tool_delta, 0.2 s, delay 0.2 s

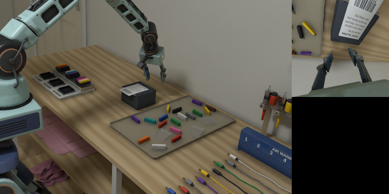R 80 654 1502, 16 88 45, -94 0 33, 60. Base. Camera 1533, 3 45 89, 100 -6 0

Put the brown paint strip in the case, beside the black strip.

R498396503512489518500
